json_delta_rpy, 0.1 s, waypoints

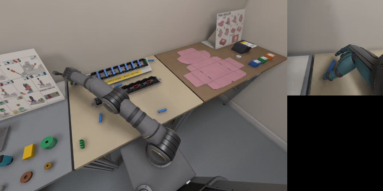R 697 308 886, 33 49 -81, 83 -56 0, 47, tips 13 -2 104, 13 80 106, 5 36 62. Base. Head -27 52. Camera 7 125 1375, 55 -29 -78, -46 -89 0

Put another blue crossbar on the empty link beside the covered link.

{"arm": {"position": {"x": 0.5, "y": -0.4, "z": -21.3}, "rotation": {"roll": -0.4, "pitch": 0.0, "yaw": 0.7}, "grip": 0.48, "thumb": {"thumb_x": 0.0, "thumb_y": 6.0, "thumb_z": 0.0}, "index": {"index_x": 0.0, "index_y": -5.2, "index_z": 0.0}, "middle": {"middle_x": 0.0, "middle_y": 0.1, "middle_z": -0.1}}, "base": {"forward": 0.5, "left": 0.0, "turn_left": 0.0}, "head": {"pan": 0.3, "tilt": 0.0}}
